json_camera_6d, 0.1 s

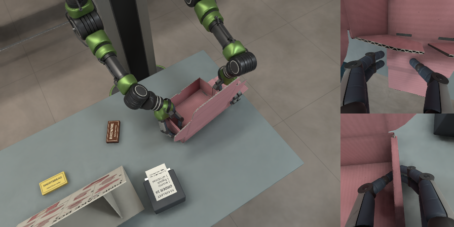R 26 80 1073, 44 81 39, -77 56 -30, 6, tips 0 -11 144, 12 11 148, -12 11 146. L 252 -77 1146, 16 63 76, -60 -55 58, 55, tips 0 36 146, 12 -36 147, -12 -36 147. Base. Camera 1004, -4 -48 -87
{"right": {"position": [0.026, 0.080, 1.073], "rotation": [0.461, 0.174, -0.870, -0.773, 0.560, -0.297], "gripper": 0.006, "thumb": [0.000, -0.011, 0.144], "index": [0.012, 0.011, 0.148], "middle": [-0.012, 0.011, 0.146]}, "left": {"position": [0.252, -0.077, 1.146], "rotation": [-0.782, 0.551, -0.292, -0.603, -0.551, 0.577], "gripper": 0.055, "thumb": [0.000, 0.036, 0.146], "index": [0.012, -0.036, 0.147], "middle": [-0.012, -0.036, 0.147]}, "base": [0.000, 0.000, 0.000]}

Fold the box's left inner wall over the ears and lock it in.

{"right": {"position": [0.026, 0.086, 1.088], "rotation": [0.446, 0.136, -0.885, -0.766, 0.569, -0.299], "gripper": 0.000, "thumb": [0.000, -0.009, 0.143], "index": [0.012, 0.003, 0.144], "middle": [-0.012, 0.006, 0.144]}, "left": {"position": [0.252, -0.071, 1.157], "rotation": [-0.780, 0.549, -0.301, -0.603, -0.530, 0.597], "gripper": 0.063, "thumb": [0.000, 0.043, 0.147], "index": [0.012, -0.036, 0.147], "middle": [-0.012, -0.036, 0.147]}, "base": [0.000, 0.000, 0.000]}
